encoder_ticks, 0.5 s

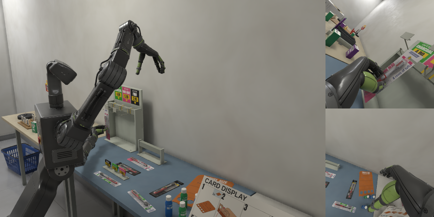R joints 150 24 -99 70 110 -98 46, 440 -118 651, 0 0 -100, 100 0 0, 96, tips 15 -12 123, 21 106 124, 4 106 125, -13 107 122, -28 104 102. L joints 15 2 64 82 108 -13 -35, 426 660 144, 96 27 4, 28 -95 -15, 17, tips 16 -30 125, 21 -63 126, 4 -61 125, -12 -58 122, -27 -58 109. Torso joints 446. Base. Camera -167 -1473 863, 43 86 -26, 89 -45 -1
3756,2319,922,2847,3297,935,2573,96,15,-12,123,21,106,124,4,106,125,-13,107,122,-28,104,102,2224,2072,2778,2981,3275,1904,1645,17,16,-30,125,21,-63,126,4,-61,125,-12,-58,122,-27,-58,109,446,0,0,2048

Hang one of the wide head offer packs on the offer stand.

3758,2320,923,2849,3298,934,2575,96,15,-12,123,21,106,124,4,106,125,-13,107,122,-28,104,102,2385,2090,2855,2848,3289,1842,1483,2,14,-34,124,21,-60,124,5,-60,125,-13,-57,121,-27,-58,109,446,0,0,2048
